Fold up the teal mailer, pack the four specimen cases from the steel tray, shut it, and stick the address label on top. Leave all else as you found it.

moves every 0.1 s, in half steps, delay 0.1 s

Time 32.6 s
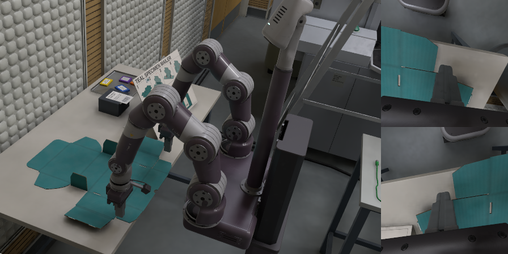C534 R506771606500600500465500406000e533650594 L469770509501600500465500406000e498650501

hold
hold
R499532498 L501532502
R500562494 L503560503
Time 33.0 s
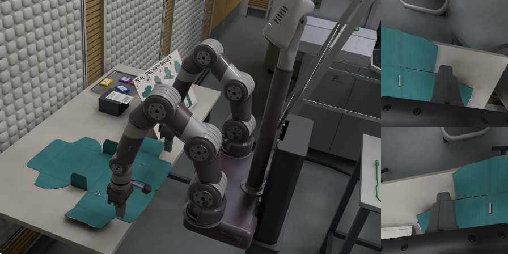C534 R506771606500600500465500406000e533650595 L470770509500600500465500406000e498650500

R499556496 L504554501
R501530498 L502530501
R504516499 L504516499
R504512499 L505512497
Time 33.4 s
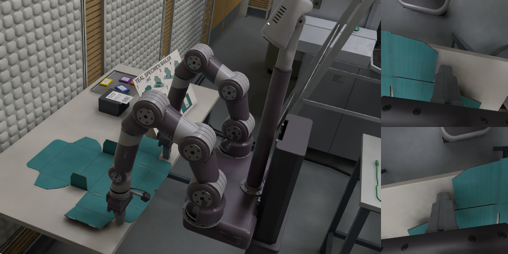C534 R505781606500600500465500406000e526657597 L470780510501600500465500406000e491656503

hold
L500502500
hold
hold
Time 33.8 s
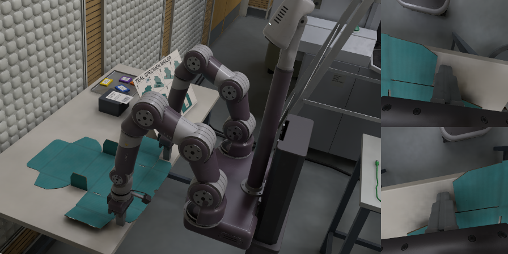C534 R506782605500600500465500406000e526658598 L470782510500600500465500406000e490658503

L500500500
R501502498 L499498502
R497502489 L504498509
R495502482 L508498517
R497502482 L507498512
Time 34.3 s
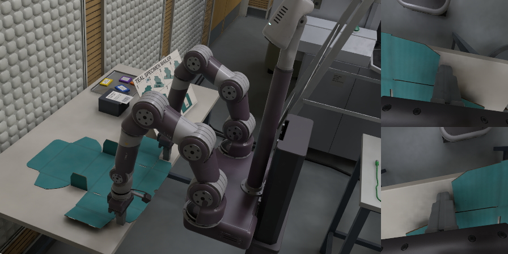C534 R506782605500600500465500406000e526658597 L471781511500600500465500406000e490658504

hold
hold
hold
R497494495 L503492503
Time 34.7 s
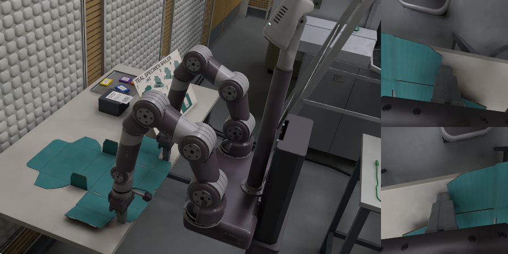C534 R505782604500600501465501406000e525658596 L471781512500600500465500406000e491657505

R497488497 L503486505
R495476496 L505476506
R498468493 L506468508
R498464487 L507464512
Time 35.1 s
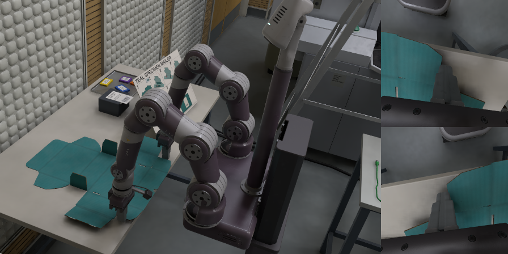C534 R504779604500600501465501406000e526656595 L471778512500600499465500406000e493656504

R497462482 L508462517
R494462477 L510464522
R492468477 L508468521
R499482496 L503480503502500501500
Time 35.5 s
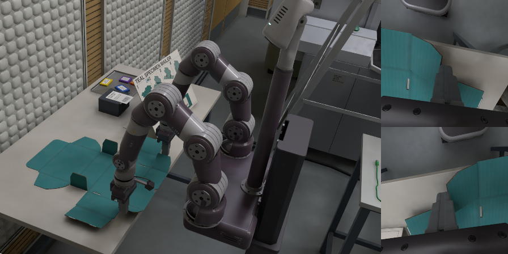C534 R504771601500600501465501406000e531651592 L472771515500600499466499406000e498650504

R507498519 L495498482
R510520530 L490522470
R511540526 L489542472
R508554517 L495552482
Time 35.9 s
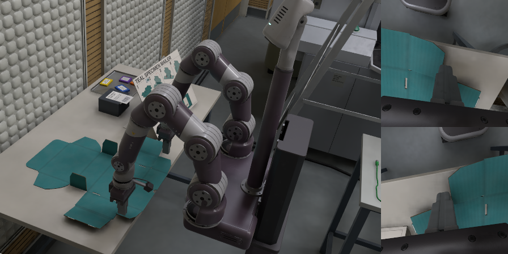C534 R504772604500600500465500406000e532651593 L471771513500600500465500406000e498650503

R504552507 L500552492
R504532501 L503532497
hold
L502498499
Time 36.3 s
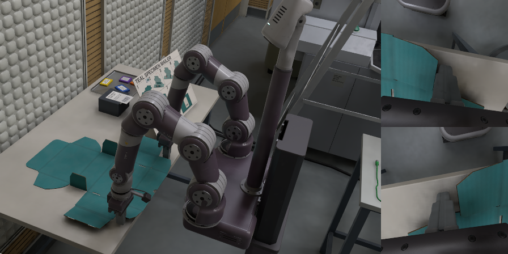C534 R505782606500600500465500406000e526658598 L470781511500600500466500406000e491657503

hold
R501498498
R495498490 L501498504
R492492479 L501492511
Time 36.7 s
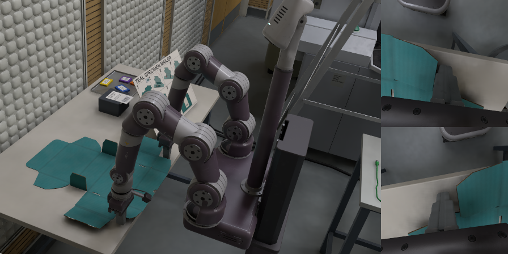C534 R505782606500600500465500406000e526657597 L470781511500600500466500406000e491657503

R491468472 L505470518
R492444471 L512446524
R490440462 L517440536
R485448450 L519448549
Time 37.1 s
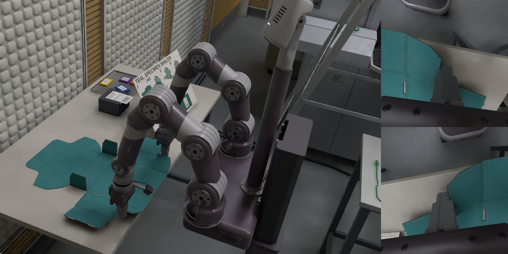C534 R503774600500600500465500406000e529653593 L471774515500600500466500406000e496653504

R479462442 L521462558
R476476439 L522476561
R481498451 L519496549
R488516463 L514514537
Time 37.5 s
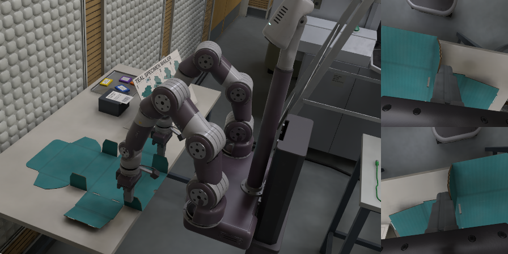C534 R499767588500600501465501406000e532648584 L476767526500600500466499406000e504648508

R490522464 L515520534
R485520458 L515520540
R487524459 L515524540
R487530465 L515530536
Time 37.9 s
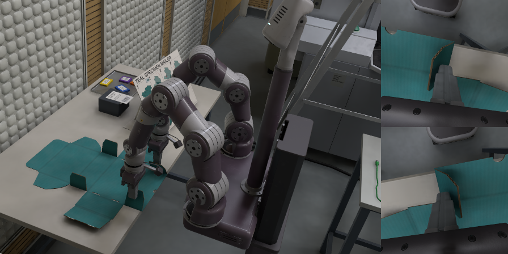C534 R496772581500600500465500406000e528651580 L478771534500600500466500406000e503650514

R491536472 L511534526
R494536479 L509536519
R499524489 L505526510
R501512496 L503514503
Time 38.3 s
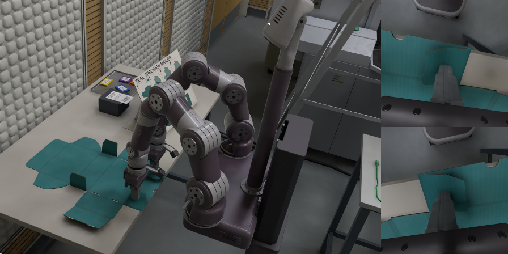C534 R494779576500600500465500406000e522656577 L480778539500600500465500406000e501656521

R502504499
hold
hold
R502496499 L502494499
R502466501 L503464497
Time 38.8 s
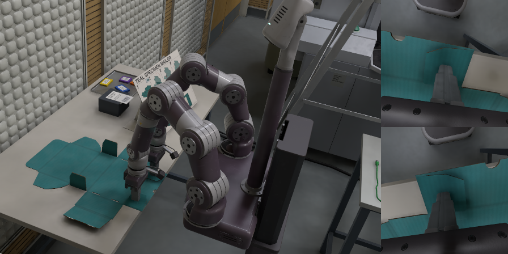C534 R494780576499600500465500406000e521657577 L480779539500600500466500406000e500657522

R504430501 L501428496
R506398502 L501398496
R506392502 L501392496
R504428501 L501428498
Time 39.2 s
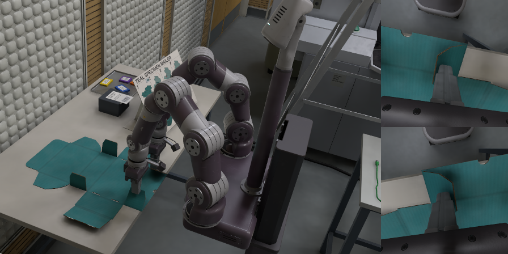C534 R494767576499600500465500406000e530649577 L480767539500600500466500406000e507649516

R499470502 L501470498
R499496502
hold
hold
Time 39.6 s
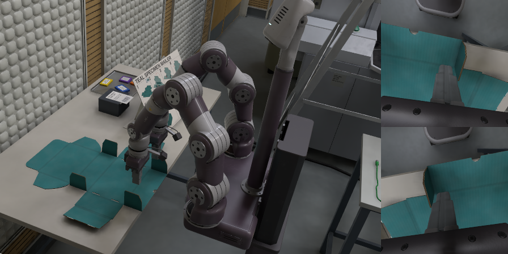C534 R494758576499600500465500406000e536645577 L480757539500600500466500406000e512644511

hold
hold
R502498499
R502498499 L502498501
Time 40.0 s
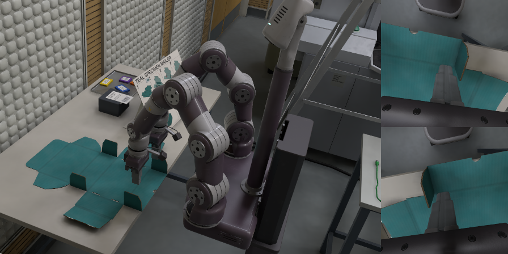C534 R494758576500600500465500406000e536645577 L480758539500600500466500406000e512644511

hold
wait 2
R456494531502456501540 L478502539500500500540
R411492564506412502540 L452506580500500500540
R387492582508392502540 L437508602500500500540
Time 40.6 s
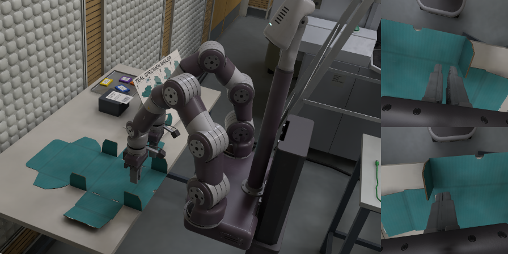C534 R489757580499600501485501401016e534645578 L478758544500600500466500406028e510645513

R384492583507390504540 L435512602500500500540
R384492577507390504540 L444528592502500501540
R384494570507390504524 L455552576502500501513
R380500563507390504500 L471582548
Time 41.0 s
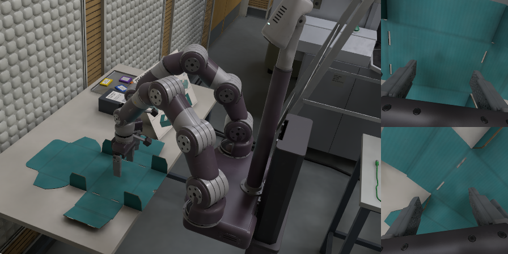C534 R465757596496600503558504419093e522653585 L465763564501600499466500406094e501655526

R382508553507398506500 L488598521
R424530532503434503500 L499574504
R472550511501474498500 L502538499
R500560500499496496500 L502516499
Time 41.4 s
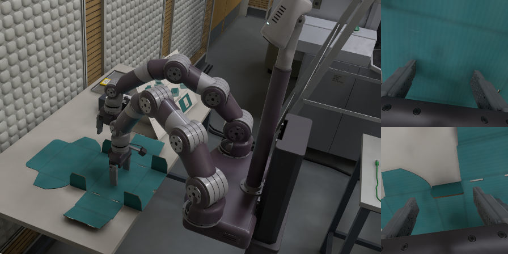C534 R445761605494600502594506465094e508666591 L462779568501600499466500406094e494668535

R505562497499500496500 L502514499
R503562497497500495500 L501516498
R502558499498500493500 L501516498
R500538500 L501518498
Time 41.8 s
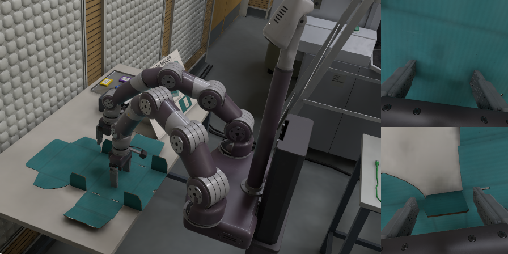C534 R446774604499600500594501466094e503675593 L462781568500600500465500406094e493670535

hold
hold
hold
hold
hold
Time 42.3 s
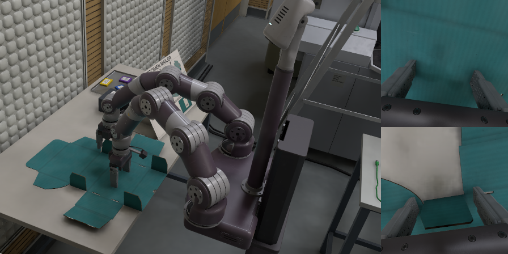C534 R446777605500600500594500465094e501679593 L462781568500600500465500406094e493670535

R496500501
hold
hold
hold
R503496497 L501516498
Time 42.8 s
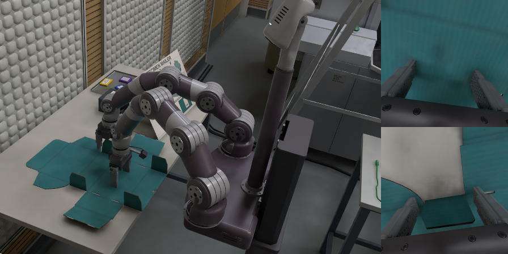C534 R445777605500600500594500465094e501680593 L462781568500600500465500406094e493670535

R508492494 L501512498
R510484493
R512476495
R512472495
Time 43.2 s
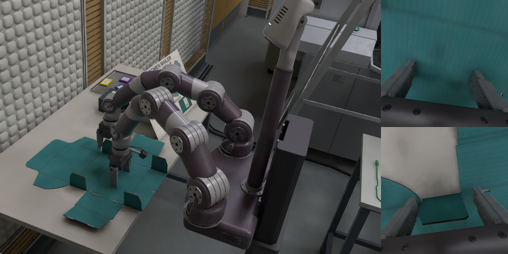C534 R447775604500600500594500465094e502678593 L462781568500600500465500406094e493670535

R514470496
R519468493
R526466489
R536466485
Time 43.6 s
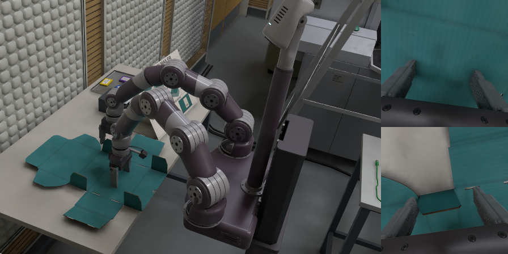C534 R450769603499600500594501465094e505672592 L462781568500600500465500406094e493670535

R545468482
R556476479
R563488477
R566500475
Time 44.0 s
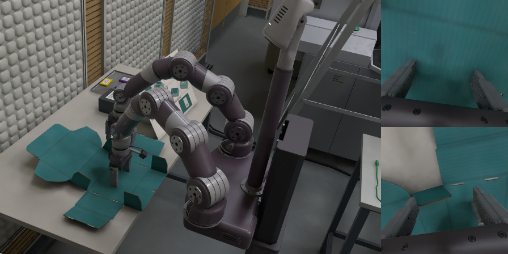C534 R457761600496600501594504465094e512662590 L462781568500600500465500406094e493670535

R566510473
R568520474
R565524477
R560502480
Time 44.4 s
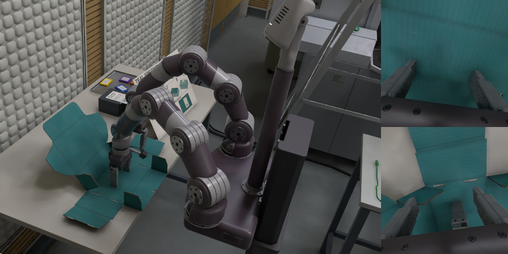C534 R469760595495600501594505465094e520655587 L462781568500600500465500406094e493670536

R556472479
R570466473
R590484464
R599506462
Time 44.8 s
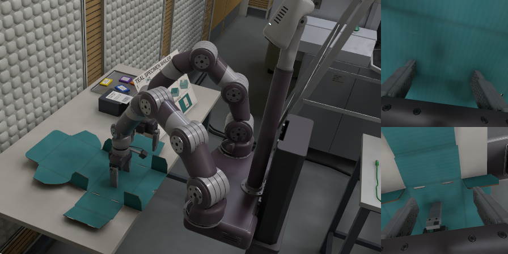C534 R483756591499600500594502465094e529649584 L462781568500600500465500406094e493670535

R591526466
R559560478
R524586488
R505590497e427548506 Le498506501
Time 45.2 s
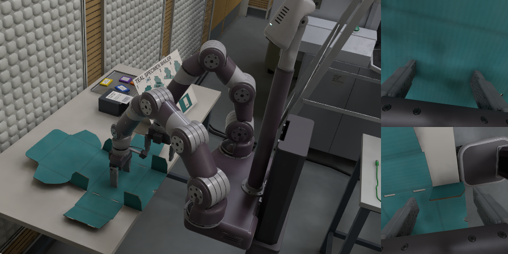C534 R498765585499600500594501465094e535646581 L462781568500600500465500406094e493670535

R501574498
R500542500
R500516500
hold
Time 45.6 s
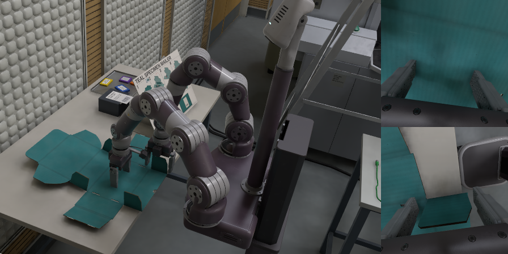C534 R499777585500600500594500465094e524655583 L462781568500600500465500406094e493670535

hold
R493496502
R488492505
R486484506
